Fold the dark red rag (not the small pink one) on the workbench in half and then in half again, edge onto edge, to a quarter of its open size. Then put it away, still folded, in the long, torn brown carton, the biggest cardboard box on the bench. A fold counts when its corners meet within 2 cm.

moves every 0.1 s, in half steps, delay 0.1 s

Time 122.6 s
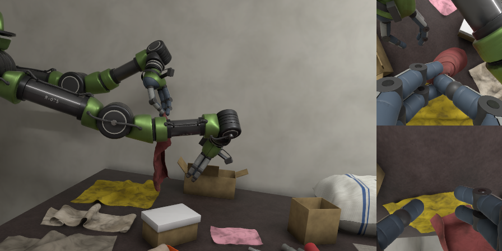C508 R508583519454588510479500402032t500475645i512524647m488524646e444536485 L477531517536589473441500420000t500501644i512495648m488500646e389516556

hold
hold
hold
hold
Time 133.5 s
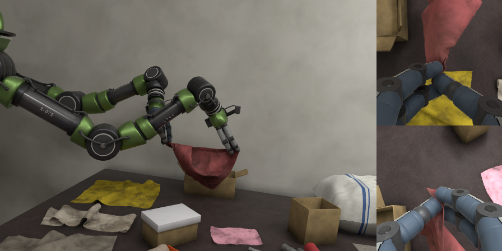C508 R540557517553584489479500402000t500494647i512505648m488507648e434554491 L480557530532594493478500402000t500501644i512495648m488500646e385535559

R480476502499500489500 L497524499498500488500
R465454503497500479500 L498550496495500475500
R450436505496500472500 L495574496492500465500
R446432505495500471500 L497576495492500461500
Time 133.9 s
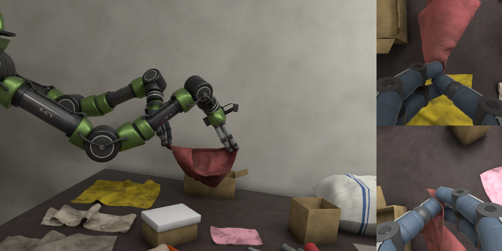C508 R538554517557582488479501402000t500494647i512505648m488507648e433557491 L480560530537593492478500402000t500501644i512495648m488500646e383540559

R441434505494500472500 L500574496491500459500
R438440504494500472500 L505570493492500461500
R431446508494500472500 L510562492493500463500
R425452509494500472500 L514556492494500464500
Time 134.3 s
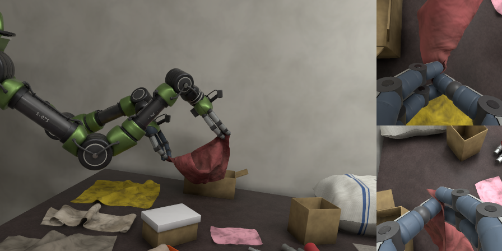C508 R530543518569571486479501402000t500494647i512505648m488507648e427564493 L481573529557581487478500402000t500501644i512495648m488500646e373559560

R419458510494502472500 L517550493494500464500
R414460510494502473500 L518546492492500465500
R414462510496502472500 L520544491492500465500
R418464509495500475500 L518540492493500467500t500481488m500516491
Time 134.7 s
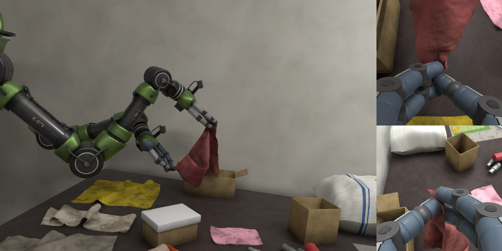C508 R517535520580558483479500402000t500495647i512505648m488507648e419572496 L485582527572568484478500402000t500501644i512495648m488500646e366569560

R442476507497500481500 L513528495496500477500t500489493i500512493m500508495
R468486504 L505514497t500506499i500496498m500492499
Lt500515501i500489499m500482501
Lt500518502i500487499m500484500
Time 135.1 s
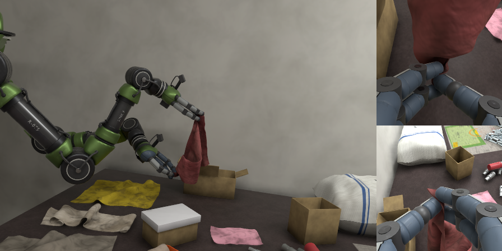C508 R507531522586548482479501402000t500495647i512505648m488507648e412577497 L488587526581556482478500402000t500502643i512495647m488499646e362573561

Lt500522503i500484500m500481501
Lt500511501i500491500m500490500
Lt500504501m500495501
L496498502t500502500i500496500m500496500
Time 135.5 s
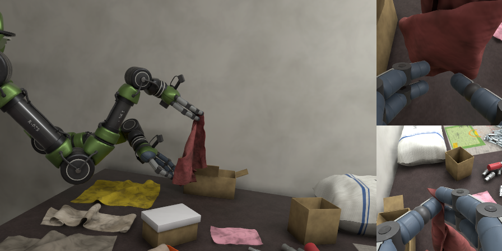C508 R507531522586547482479501402000t500495647i512505648m488507648e412577497 L488587526581556482478500402026t500523645i512480646m488480646e362573561

L484496504m500498500
L469494506499500498500t500502500m500498500
L452496508498500492500
L440500510496500484500
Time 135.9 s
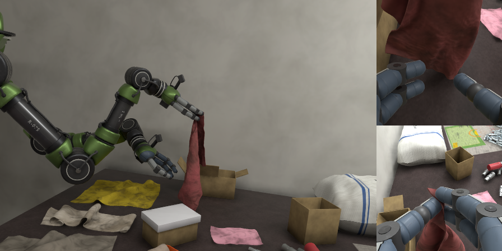C508 R507531522586548482479500402000t500495647i512505648m488507648e412577497 L486587526581556482478500402030t500524645i512477646m488477646e360574561

L432504513496500477500
L428506514494500473500
L426506515494500473500
L426506515494500472500
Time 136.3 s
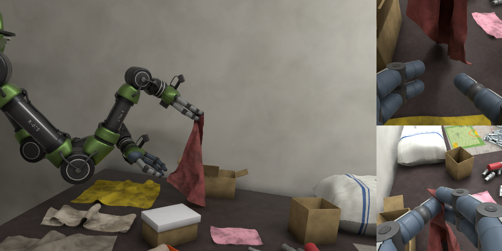C508 R507531522586547482479500402000t500495647i512505648m488507648e412577497 L476587529586547481478500402031t500525646i512476646m488477646e348584563

L425508514494500473500
L430508513494500473500
L448504510497500481500
hold
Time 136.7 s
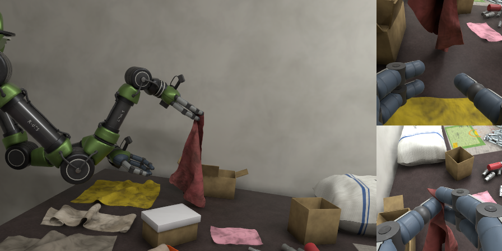C508 R507531522586547482479501402000t500495647i512505648m488507648e412577497 L464588531592532479478500402031t500525646i512476646m488477646e333593565

hold
R497498499
hold
hold
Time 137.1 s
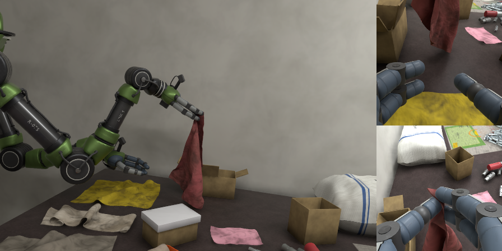C508 R507531522586547482479500402000t500495647i512505648m488507648e412577497 L461588532594528479478500402031t500525646i512476646m488477646e329594565

hold
hold
L500498500
L502498499
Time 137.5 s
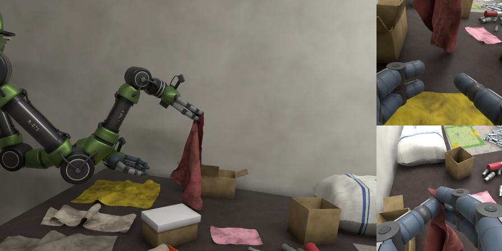C508 R507531522586547482479500402000t500495647i512505648m488507648e412577497 L461588532594528479478500402031t500525646i512476646m488477646e329594565

hold
hold
hold
hold
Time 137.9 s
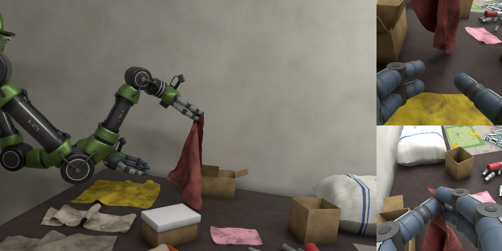C508 R507531522586547482479500402000t500495647i512505648m488507648e412577497 L461588532594528479478500402031t500525646i512476646m488477646e329594565

hold
hold
hold
hold
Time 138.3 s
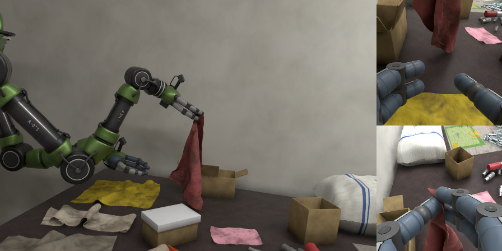C508 R507531522586547482479500402000t500495647i512505648m488507648e412577497 L461588532594528479478500402031t500525646i512476646m488477646e329594565

hold
hold
hold
hold
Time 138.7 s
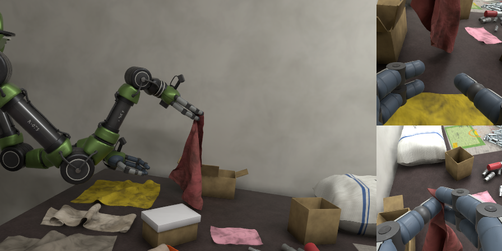C508 R507531522586547482479500402000t500495647i512505648m488507648e412577497 L461588532594528479478500402031t500525646i512476646m488477646e329594565

hold
hold
hold
hold
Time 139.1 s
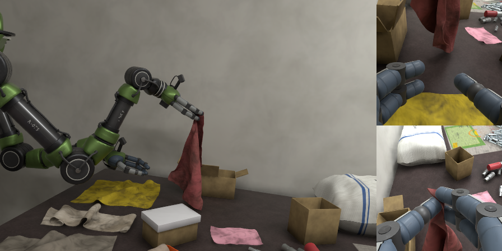C508 R507531522586547482479500402000t500495647i512505648m488507648e412577497 L461588532594528479478500402031t500525646i512476646m488477646e329594565

hold
hold
R494496494501514502500 L504494500
R491496487502528504500 L511492499500498500500
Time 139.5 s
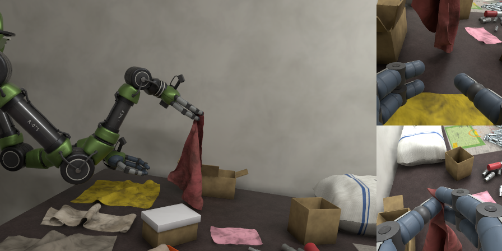C508 R507531522586547482479500402000t500495647i512505648m488507648e412577497 L461588532594528479478500402031t500525646i512476646m488477646e329594565

R489496483503538505500 L517488498
R486496483505542504500 L517486498
R488494482505542504500 L519486497500498500500
R488494482503544505500 L519486497
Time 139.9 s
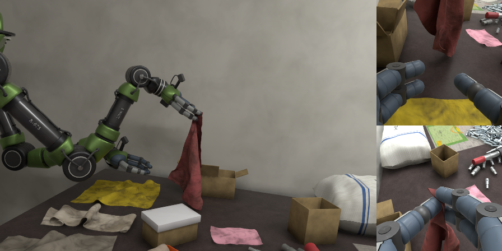C508 R505531519580550468462501408000t500495647i512505648m488507648e412576501 L464587531594528480479500402031t500525646i512476646m488477646e332593565

R488494479503544505500 L519486497499498498500
R488496479503544505500 L517486498
R488496479503542505500 L517488498500498500500
R489494481503542505500 L517486498
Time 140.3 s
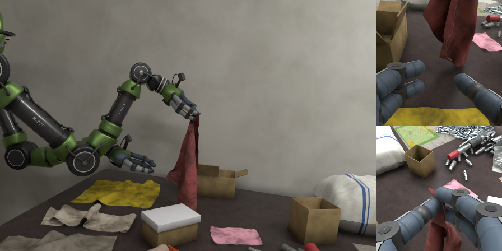C508 R503530515568553450440502420000t500495647i512505648m488507648e413573506 L467585531594528481480500402031t500525646i512476646m488477646e335592564

R488496479504542507500 L519486497502498499500
R488494479506544506500 L519486497
R488496479506544506500 L519486497500498500500
R489494481503540505500 L517486498
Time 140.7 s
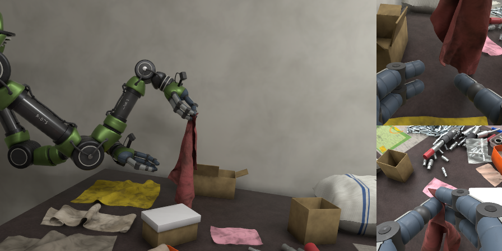C508 R502530511552557436422501437000t500495647i512505648m488507648e416568510 L471583530594528482481500402031t500525646i512476646m488477646e338590564

R492496486502528504500 L511490499500498500500
hold
hold
hold
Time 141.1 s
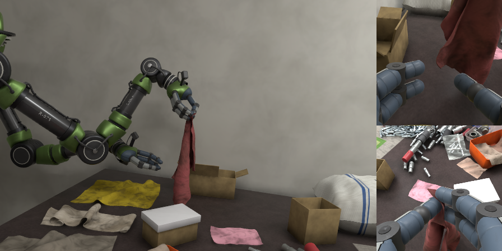C508 R500530508538559429412500453000t500495647i512505648m488506648e418565512 L473582530594528483482500402031t500525646i512476646m488477646e340589563

hold
hold
hold
hold
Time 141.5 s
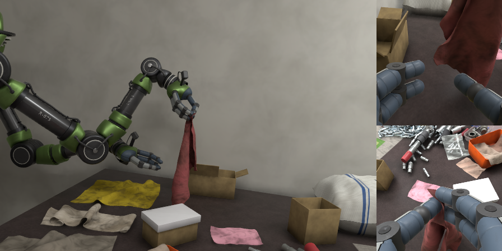C508 R500530508538559429412500453000t500495647i512505648m488506648e418565512 L473582530595528483482500402031t500525646i512476646m488477646e340589563

hold
hold
hold
hold
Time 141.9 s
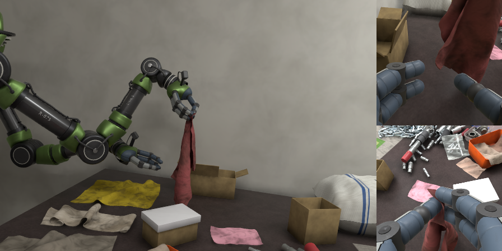C508 R500530508538559429412500453000t500495647i512505648m488506648e418565512 L473582530595528483482500402031t500525646i512476646m488477646e340589563

hold
hold
hold
hold
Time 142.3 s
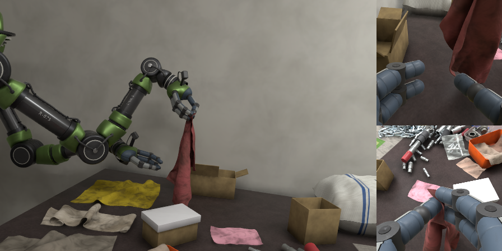C508 R500530508538559429412500453000t500495647i512505648m488506648e418565512 L473582530595528483482500402031t500525646i512476646m488477646e340589563

hold
hold
hold
hold
